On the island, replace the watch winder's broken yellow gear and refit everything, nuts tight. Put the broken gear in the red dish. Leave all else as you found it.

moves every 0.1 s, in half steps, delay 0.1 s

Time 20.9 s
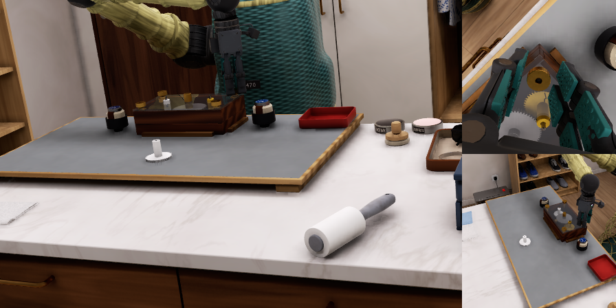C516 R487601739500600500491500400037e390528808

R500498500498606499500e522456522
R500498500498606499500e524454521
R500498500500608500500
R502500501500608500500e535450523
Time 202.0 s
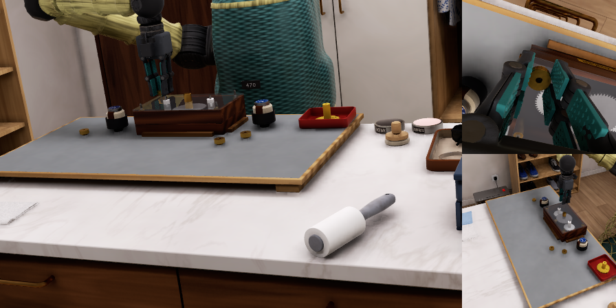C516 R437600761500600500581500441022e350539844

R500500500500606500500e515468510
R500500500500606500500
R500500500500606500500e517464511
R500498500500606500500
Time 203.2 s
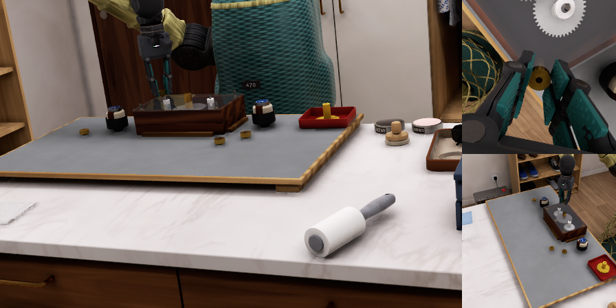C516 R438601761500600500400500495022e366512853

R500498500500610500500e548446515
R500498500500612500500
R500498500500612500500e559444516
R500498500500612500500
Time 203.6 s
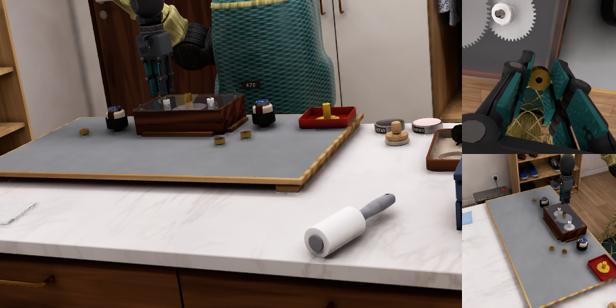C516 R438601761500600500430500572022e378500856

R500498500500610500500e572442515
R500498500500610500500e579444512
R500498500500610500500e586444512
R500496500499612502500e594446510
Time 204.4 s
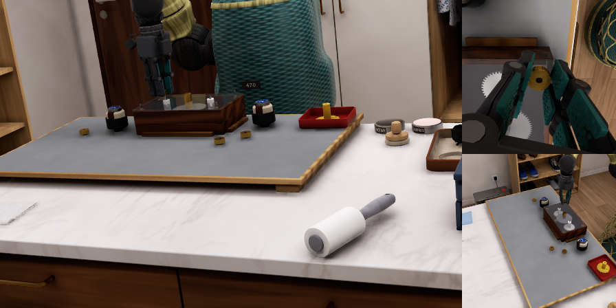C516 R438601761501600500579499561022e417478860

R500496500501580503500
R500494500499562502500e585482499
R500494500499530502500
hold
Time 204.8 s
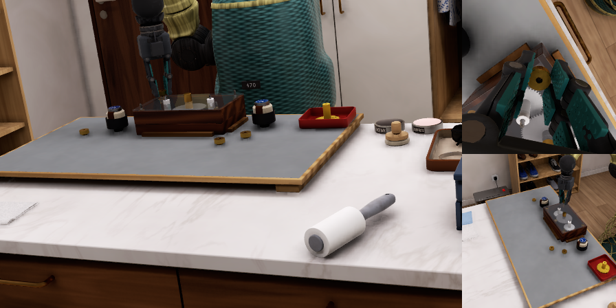C516 R438601761501600500598500520022e431475860

hold
R500494500499500502514
hold
hold
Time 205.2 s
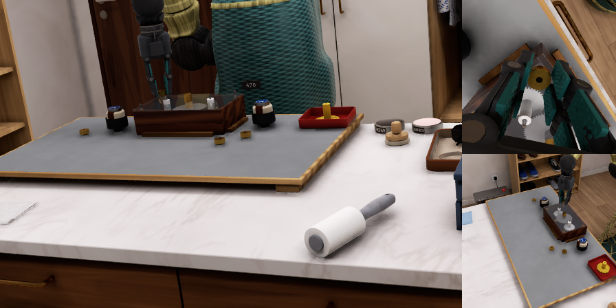C516 R438600761500600499598500520037e432474860

hold
R502502501502476501500
R502502501502430501500
R500502500501396498500e389526500
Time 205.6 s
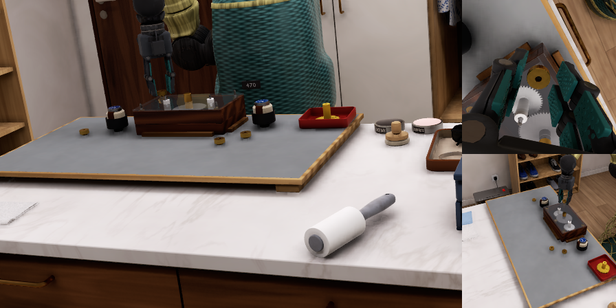C516 R438601762500600500590501544036e426476861

R497502501501384498500e373538499
R498502499500384500500e380544496
R503500499502384501500e391550494
R502500501502384501500e397554491
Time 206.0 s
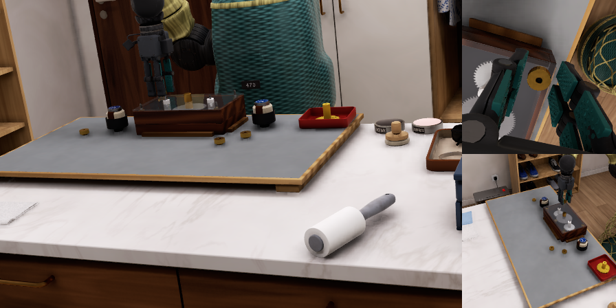C516 R438601761500600500523500597036e400485860

R500502500500384500500e401558489
R500500500500384500500
R500500500500382500500e418562486
R503500499500384500500e422566483
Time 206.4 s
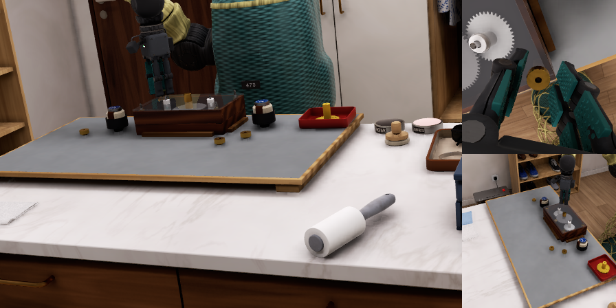C516 R438600761500600500438500578036e380498857

R500502500502386501500
R500502500502388501500e442558482
R503500499500388500500
R500500500500390500500e454554486
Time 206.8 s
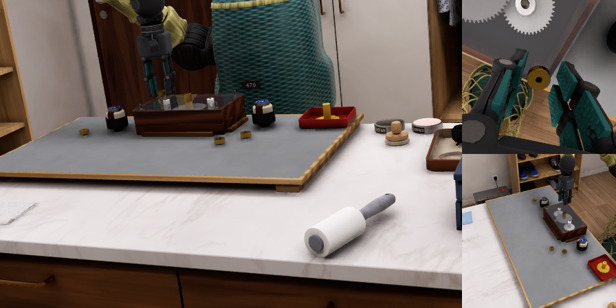C516 R438601761500600500400500503036e367510853

R500500500500392500500
R502500501502394501500e465548484
R502500501502394501500
R500502500500394500500e471546485
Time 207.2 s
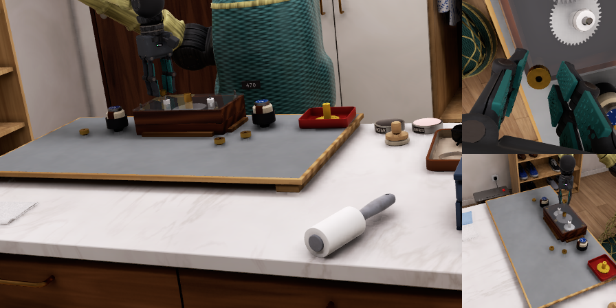C516 R437600761500600500430500429036e359521850

R502500501500394500500
R502500501500394500500e476542486
R503500499500394500500
R501502498500394500500e480540487
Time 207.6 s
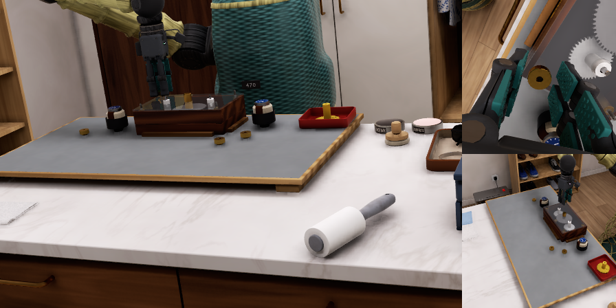C516 R437600762500600500503500400036e354530847

R501500498500394500500
R500500500502394501500e485536487
R502500501500394500500
R500500500500396500500e486534488
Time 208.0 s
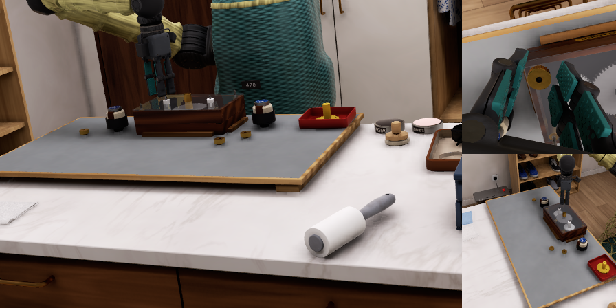C516 R437601761500600500575500434036e351538844

R500500500500398500500
R502500501500398500500e489534488
R502500501500398500476
R500500500500424500500
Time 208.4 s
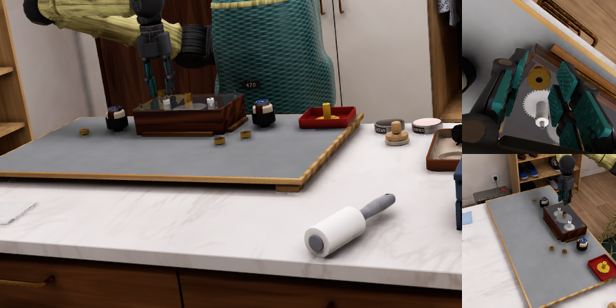C516 R437600762500600500600500507030e348545842

R500500500500468500500
hold
hold
R500500500500528500500
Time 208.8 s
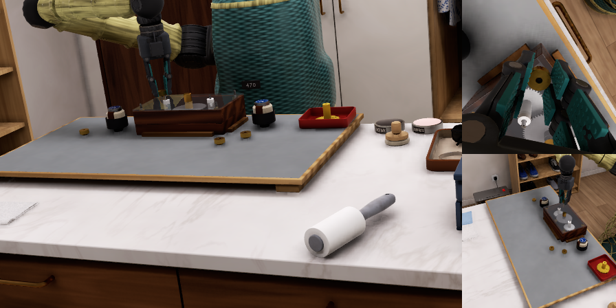C516 R437600761500600500598500521023e348546842

R500500500500570500500e507484504
R500500500500594500500
R500500500500602500500e512472508
R500500500500604500500
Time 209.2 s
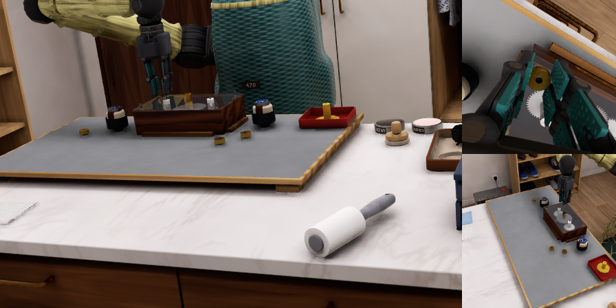C516 R437600762500600500591500459023e349541844

R500500500500604500500e513468509
R500500500500606500500
R500500500500608500500e517466511
R500500500500608500500
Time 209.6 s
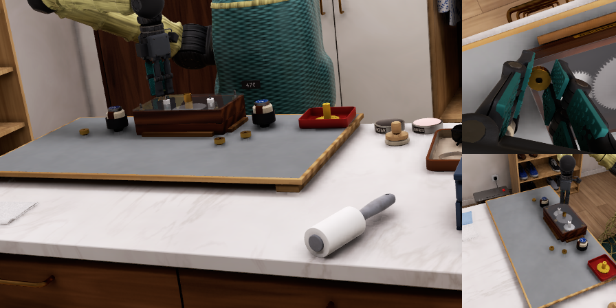C516 R437601761500600500533500406023e352534846

R500500500500606500500e518464512
R500500500500606500500
R500500500500606500500e521460512
R500500500500606500500
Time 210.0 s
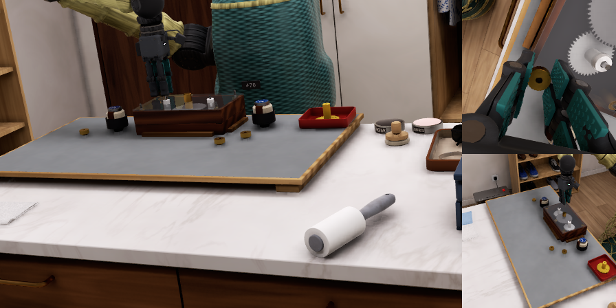C516 R438601761500600500454500411023e357525849

R500500500500608500500e527458513
R500500500500606500500
R500500500500606500500e532454514
R500500500500608500500
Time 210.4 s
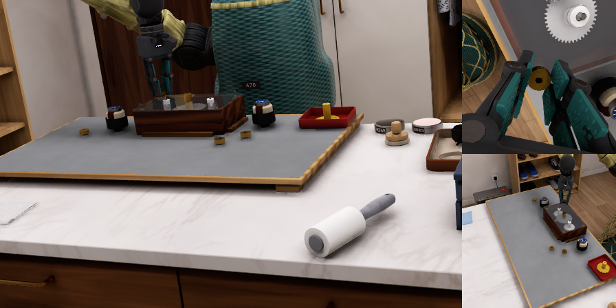C516 R438601761500600500404500473023e363515852

R500500500500610500500e543448515
R500498500500612500500
R502498501500612500500e552446516
R502498501500614500500
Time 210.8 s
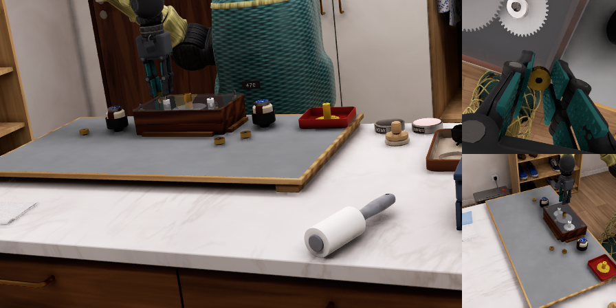C516 R438601761500600500416500555023e374503855

R502498501500614500500e568440514
R502498501500618500500
R502498501500618500500e585440514
R502498501500616500500
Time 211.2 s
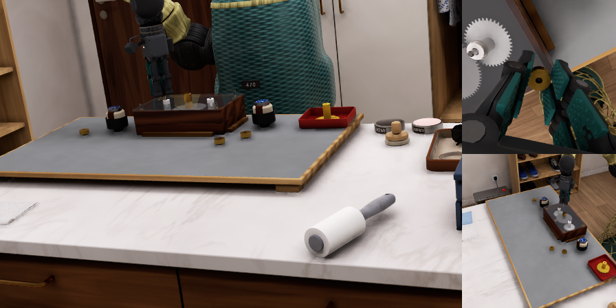C516 R438601761501600500490500599023e390490858

R502498501500616500500e601446511
R502498501501618503500e608450508
R502496501501616503500
R503496499500602500500e605462501
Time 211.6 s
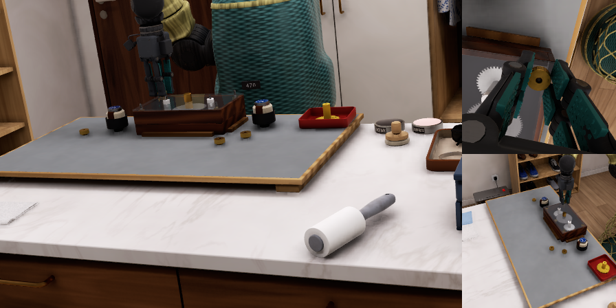C516 R438601762501600500571500570023e413480860

R503496499500584500500
R502496501500574500500
R501496498501552503500
R501494498501522503500
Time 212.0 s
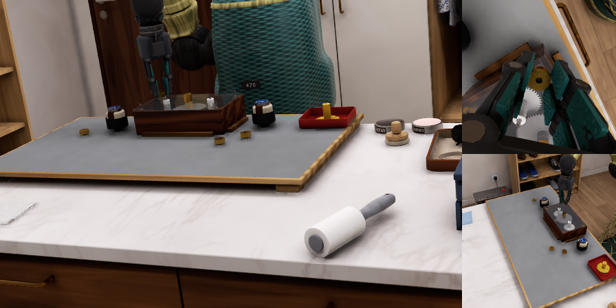C516 R438601762500600500597500522023e431475860

hold
hold
R500496500500498500513
hold
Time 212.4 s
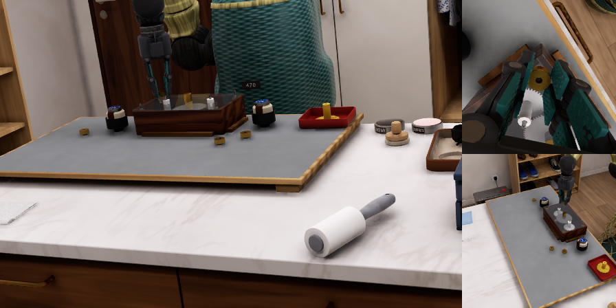C516 R438601762500600500598500520025e432475860

hold
hold
R502500501500488500500
R502500501500446500500
